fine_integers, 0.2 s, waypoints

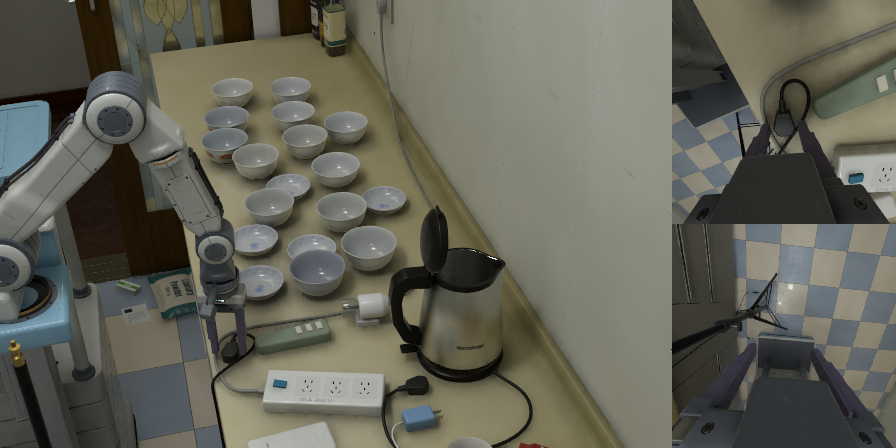R 607 52 178, 0 0 -100, 0 -100 0, 80. L 313 528 29, 0 0 -100, 31 95 0, 40. Camera 1640 454 1199, -80 17 -57, 24 97 -4
60720,5154,17817,-31416,0,-1,8000,31326,52839,2932,-4945,-31009,58,4000

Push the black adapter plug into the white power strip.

60718,5152,17813,-31418,-1,-4,8000,31333,52845,1915,-4939,-31009,33,4000
